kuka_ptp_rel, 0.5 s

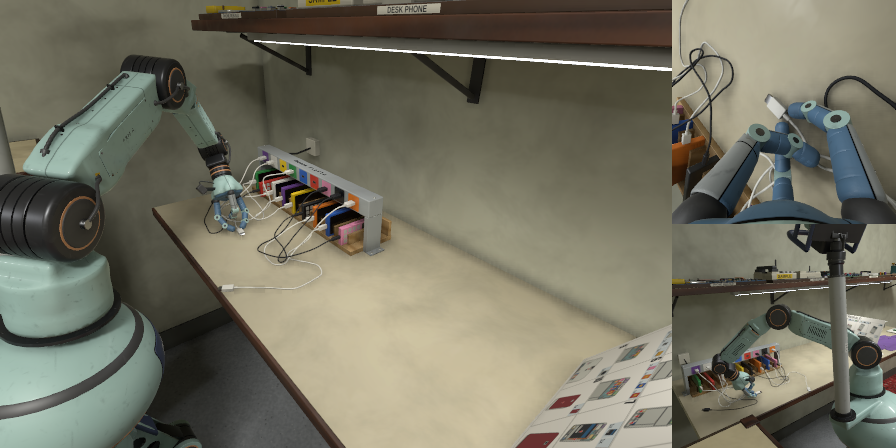R joints -46 57 73 -27 79 -24, 390 295 16, -6 -61 -79, 7 78 -62, 24, tips 0 29 103, 15 6 146, -14 5 146. Torso joints 287. Base. Camera 7 -655 536, 55 70 -46, 79 -62 1

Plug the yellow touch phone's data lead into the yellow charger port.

PTP_REL {A1 -0.01, A2 0.15, A3 -0.29, A4 0.01, A5 0.17, A6 -0.06}
GRIP(43.8)
SET_index({index_x -0.2, index_y 7.2, index_z 0.8})
SET_middle({middle_x -2.1, middle_y 8.0, middle_z 0.0})
